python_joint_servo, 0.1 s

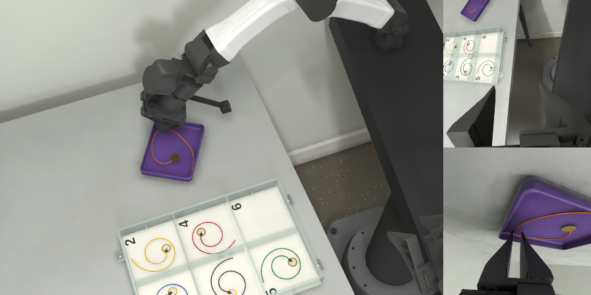R joints 14 55 64 27 102 16, 630 -184 21, 58 -7 -81, 11 99 0, 13. L joints -29 -37 138 74 53 77, 231 239 199, 35 -49 -80, -93 -31 -22, 75. Camera 618 646 1237, -7 -52 -85, -98 19 -3
right.servo_j([0.240, 0.960, 1.114, 0.473, 1.774, 0.285])
right.gripper.move(0.013)
left.servo_j([-0.509, -0.639, 2.402, 1.295, 0.928, 1.341])
left.gripper.move(0.075)

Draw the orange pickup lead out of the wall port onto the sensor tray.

right.servo_j([0.239, 0.950, 1.113, 0.501, 1.774, 0.285])
right.gripper.move(0.025)
